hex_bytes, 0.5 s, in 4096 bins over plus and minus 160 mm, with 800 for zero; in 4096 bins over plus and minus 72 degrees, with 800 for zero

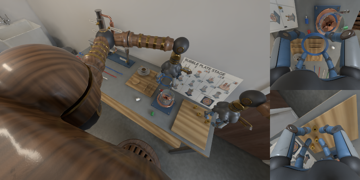R 545 684 228, 0 100 0, -95 0 31, 46, tips 0 -33 179, 33 0 179, 0 33 179, -32 0 179. L 238 574 486, 1 100 1, 20 1 -98, 97, tips 0 58 178, 58 0 179, 0 -58 179, -58 0 178. Camera 1608, 0 82 57, 100 0 0

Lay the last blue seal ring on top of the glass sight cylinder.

8057F7802800800800C398008008008008008008008008008008008007A1BF567B8037FE80094A800800800800800800800800800800800800
